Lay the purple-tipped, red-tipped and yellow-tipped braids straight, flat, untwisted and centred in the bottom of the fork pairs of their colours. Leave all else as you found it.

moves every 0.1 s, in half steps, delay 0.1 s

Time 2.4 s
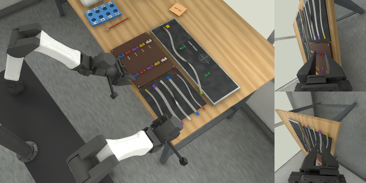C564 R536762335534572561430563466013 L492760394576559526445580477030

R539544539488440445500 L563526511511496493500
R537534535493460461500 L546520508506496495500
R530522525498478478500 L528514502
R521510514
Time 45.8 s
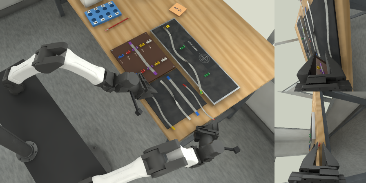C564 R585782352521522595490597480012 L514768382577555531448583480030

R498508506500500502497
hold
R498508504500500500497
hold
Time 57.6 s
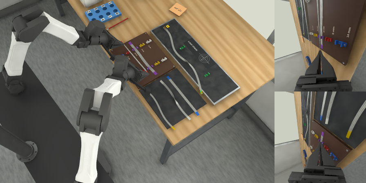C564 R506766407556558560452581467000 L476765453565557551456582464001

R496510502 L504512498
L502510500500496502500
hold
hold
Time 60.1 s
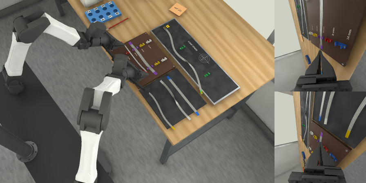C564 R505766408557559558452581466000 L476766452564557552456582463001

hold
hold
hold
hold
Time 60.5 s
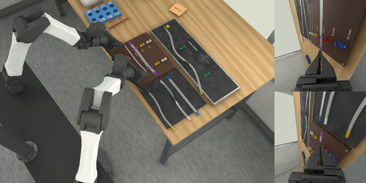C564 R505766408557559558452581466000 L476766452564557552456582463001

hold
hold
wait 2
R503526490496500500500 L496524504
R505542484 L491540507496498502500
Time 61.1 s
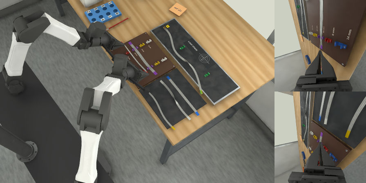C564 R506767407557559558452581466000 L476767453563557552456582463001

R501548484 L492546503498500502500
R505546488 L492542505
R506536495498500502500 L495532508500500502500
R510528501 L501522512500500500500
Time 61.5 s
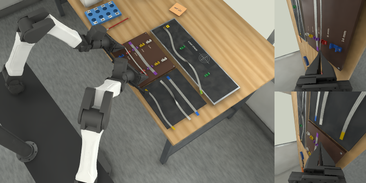C564 R506772406556559558452581466000 L476772453564558551456582463001

R512522503500502500500 L505518512
R514516505 L507514513
R512512503 L507508511502498500500
R510508505 L509504509502496498500
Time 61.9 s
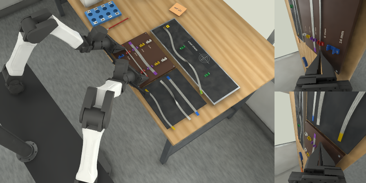C564 R507775407556559558452580466000 L477775453564558551455581463001

R508508503 L507504507
hold
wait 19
R509500493500504498500 L500502498500498500500
R507494487502506498500 L499502492
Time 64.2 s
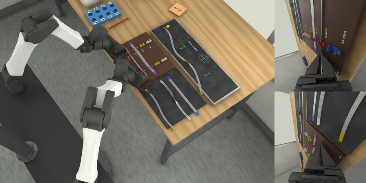C564 R507775408556558558452581466000 L478775454564557551456582463001

R501494486 L500506496498498502500
R497494490500502500513 L500508502498498502512
R500488494 L504496504500498500500
R499492490498502502500 L506486502502498498500
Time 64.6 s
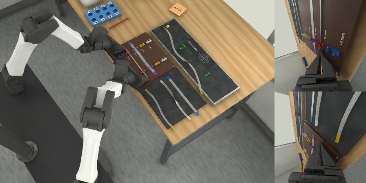C564 R506774407557557559452582467013 L478774453564557552457582463012

R495502486 L492498495
R491496487 L487498491498498504500
R487482485500500500500 L481486484498498502500
R484470479502500498500 L480472478500500500517
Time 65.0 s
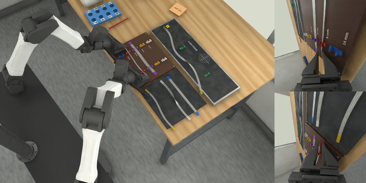C564 R506774406557559558451581466013 L478774453564557552457582463013

R491446463504494498500 L484460469500504500500
R508428448504490496500 L493452461500508500500
R518430431504486496500 L502452454502508498500
R531448420504486496500 L506460446502506498500
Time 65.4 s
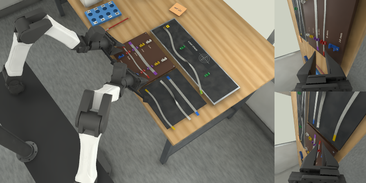C564 R505766397555558560454581464013 L475767447565557550456582464030

R540470407504486496500 L511472439502506498500
R542482405502486496500 L515478437500508498500
R540490405502486496500 L519480437500508496500
R540492407504484496500 L521478439502506494500
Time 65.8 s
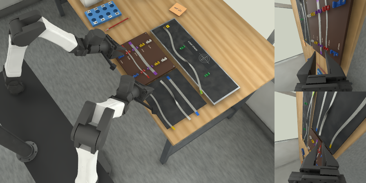C564 R513762379550557565459582460013 L478762436569555547456583467030

R540496407504484494500 L525484438502506496500
R542498407504486494500 L529488438502508496500
R543502409502486494500 L529492436502508496500
R545506409502486496500 L531496438502506496500
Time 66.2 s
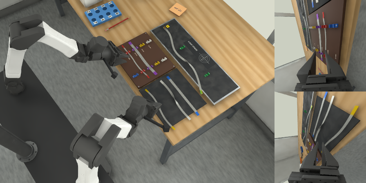C564 R521763360545555570464583458013 L483761424572554544455584471030

R546520407502486498500 L531500438502506494500
R543534409500486498500 L531504438502506496500
R546534425500488496500 L529510438502506496500
R542532447502490496500 L531510438500508496500
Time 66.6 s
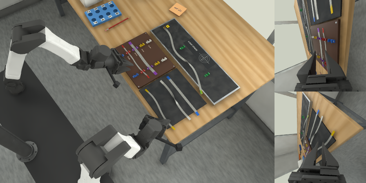C564 R530768342540554574470584454013 L488761411575552542455586475030

R528536474 L531512438500508498500
R514538501 L533510438502506496500
R509532513 L531514438502506496500
R507522513 L529520440502508496500
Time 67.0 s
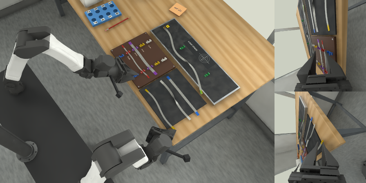C564 R535775338538554575472584454013 L493763399578550538456587478030

R505516510 L531524442500508498500
R503516510 L532524446500506498500
R503516508 L527522458502506498500
R504512506 L520520472504504498500
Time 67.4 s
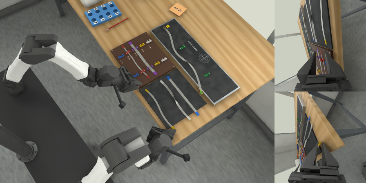C564 R535779339538553576472584454013 L498767389580549534455587481030

R502510506 L513514483
hold
hold
hold
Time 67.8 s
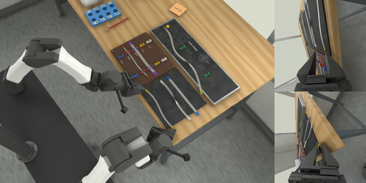C564 R535779339538552576473585455013 L500768386581548534455588483030

R501500508
R501494514500500504500
R499502512498500506500
R497512512496500506500
R497512516
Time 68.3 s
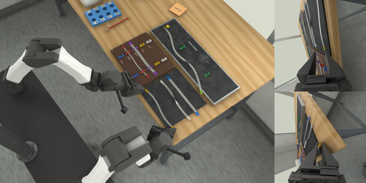C564 R536779341538553576472584454013 L500768386581548534455588483030

R497512518498500506497
hold
R494516504498500506497
R494516498
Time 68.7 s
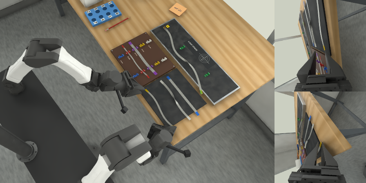C564 R536778343537553576472584454010 L500768386581548534455588483030

R494514498498502506497
hold
hold
hold
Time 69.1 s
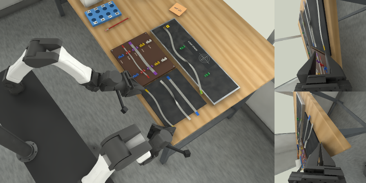C564 R536779343537554576471584454001 L500768386581548534455588483030

R494486502496502502500
R493442509496504500508
R486398521498506500500
R479376532500508498508
R472376544498508500500
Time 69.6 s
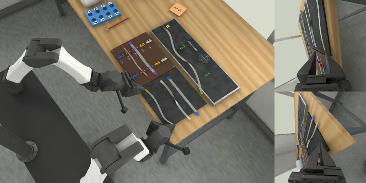C564 R533767345539556574469583454002 L500768386581548534455588483030

R466384551498508502500
R461390557498508502500
R457396559498508502500
R457408563496508502500
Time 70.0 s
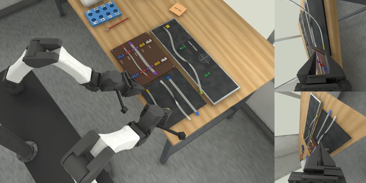C564 R527746356541558570466582453002 L500768386581548534455588483030

R454422567494508504500
R457436563494508504500
R466446553496506502500
R477468536
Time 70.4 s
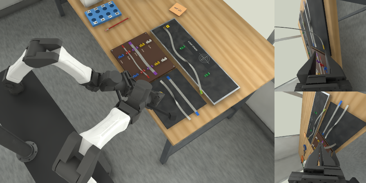C564 R519734366543561566462579452002 L500768386581548534455588483030

R487490517
R496502506
hold
hold
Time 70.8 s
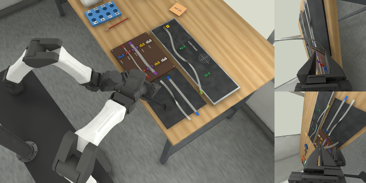C564 R516729371544562566461579452002 L500768386581548534455588483030

hold
hold
hold
hold
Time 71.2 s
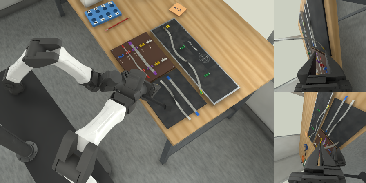C564 R516729371543562566462579452002 L500768386581548534455588483030

hold
hold
L516510499502506498500
L528514500500512498500
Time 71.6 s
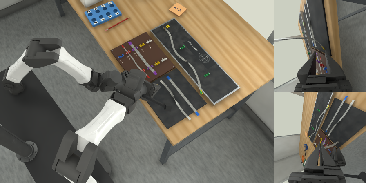C564 R516729371544562566462579452002 L500769386581548534455588483030

L532518499500514500500
L528516506500512500500
L523518510502508502500
L517522511
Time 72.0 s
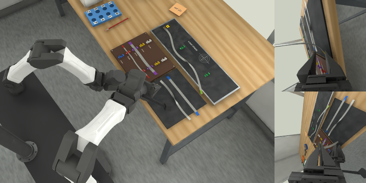C564 R516729371544562566462579452002 L505771386584547526455588487030

L515520509
L511518507500500504497
L508516505500500502496
L502518502
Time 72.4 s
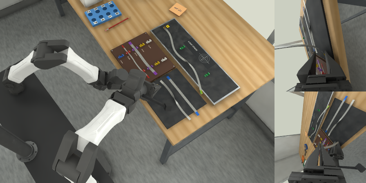C564 R516729371544562566462579452002 L508772387584548526454588487026

L496524500500500502497
L494526500
L494522502500498502497
hold
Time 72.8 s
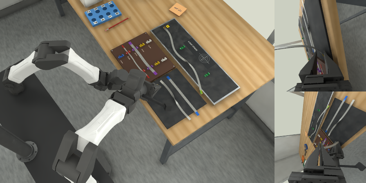C564 R516729371544562566462579452002 L508774386584547526454588487020

L492520503500500502497
hold
L492520497500500504497
L494520500
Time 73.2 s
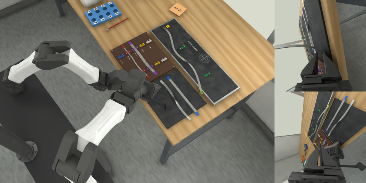C564 R516729371544562566462579452002 L508774387584547526455588487014

L494520504500498504497
hold
L496518504500500504497
hold
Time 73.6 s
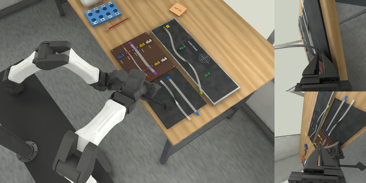C564 R516729371544562566462579452002 L508774387584547526455588487005

L494516500500500504497
hold
hold
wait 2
L496516502500500504508
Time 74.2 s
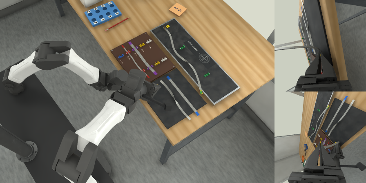C564 R516729371544562566462579452002 L508774387584547526455588487001

hold
L494516500
R504498504498504500500 L493506509500498502500
R509486515498506500500 L489476541500490502500
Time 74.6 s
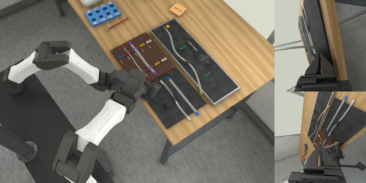C564 R516729371544562565461578452002 L508774387584547526455588487002

R516478529500508500500 L484448571498486504500
R520484546502510498500 L480436597498482504500
R524502554504512498500 L483440605498482502500
R522524554502512498500 L485454607498482500500
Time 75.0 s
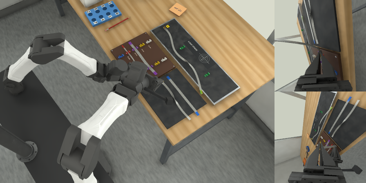C564 R519726377548561563460579454002 L505767401580550533454587482002

R520540556502512498500 L485466609498482502500
R517554560502512498500 L483480609498482504500
R517562564502512498500 L483490609498484504500
R515570567502512498500 L485496611500484504500
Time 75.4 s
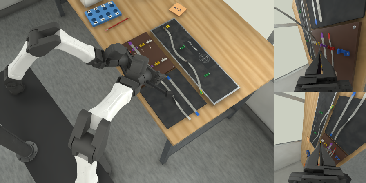C564 R523737389553560559456580458002 L500765424573554543453584475002

R512576573504512498500 L485500613500482504500
R506584577504512498500 L485508611498482506500
R502586578502512500500 L479520611497482508500
R502588570498512500500 L471526614497484510500
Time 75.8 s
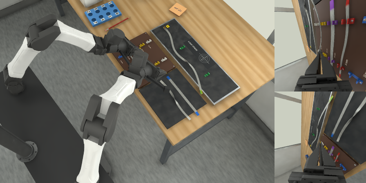C564 R525752403558559556454580463002 L498763446567554551456584469002

R507584559498512500500 L465528616497484510500
R517576537498510500500 L463522613497486508500
R523558516498510500500 L464516599498488506500
R525526494496508498500 L461514581
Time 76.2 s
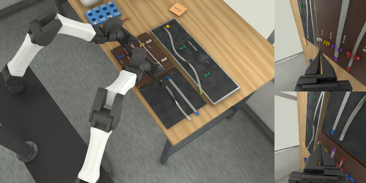C564 R526764413559558555452581466002 L494765463563557553455582465002

R528506478496506496500 L458516569
R531504468496508496500 L461518563504484506500
R529510464492512497500 L466518553
R525512470490516497500 L477518540
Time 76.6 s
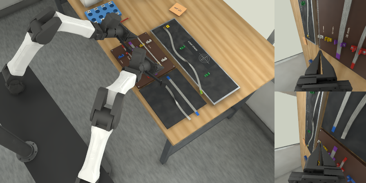C564 R525765415557557559453582466002 L493765465564557552455582465002

R520516480488516497500 L483518531504482506500
R517516489 L492516521
R510520495490514497500 L499512510
R504522496 L504508500
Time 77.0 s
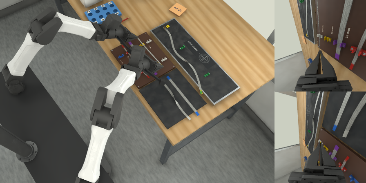C564 R525764417559558556452581467002 L494766465561557555456582463002

R498522500 L504508496
R496520500 L504508498
R498514502 L504508498
hold
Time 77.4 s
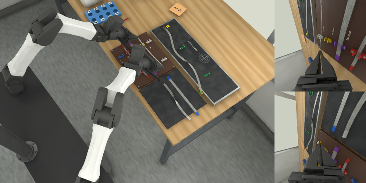C564 R524766418561559553452580465002 L495766464559557557456582463002

L500510500
hold
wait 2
R501526490 L502522506498498500500
R505542484498504500500 L501534510
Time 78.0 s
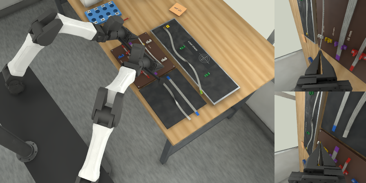C564 R525766418561559553452581466002 L494766464559557557456582463002

R501552486496502500500 L502544506498500500500
R503548490496500500500 L496544506500500502500
R504536496498500500500 L499530508
R506528500 L501518510502500498500
